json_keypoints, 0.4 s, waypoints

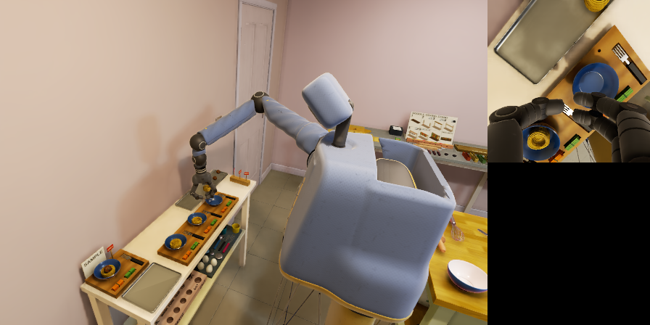R 712 -297 89, -7 -4 -100, -78 -62 8, 12, tips 0 -18 159, 15 16 160, -15 17 160. Base. Camera 75 838 994, 30 -84 -46, -93 -36 5
{"arm": {"points": [720.4, -291.5, 208.4, 724.6, -286.7, 87.5, 699.5, -306.5, 90.1], "thumb": [0.0, -18.1, 158.7], "index": [15.2, 16.3, 159.9], "middle": [-15.2, 16.5, 160.1]}, "base": [0.0, 0.0, 0.000]}

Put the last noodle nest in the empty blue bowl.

{"arm": {"points": [759.6, -441.0, 203.9, 774.7, -428.6, 84.5, 749.6, -448.5, 83.5], "thumb": [0.0, -18.2, 158.6], "index": [15.2, 16.5, 159.8], "middle": [-15.2, 16.7, 160.0]}, "base": [0.0, 0.0, -0.001]}
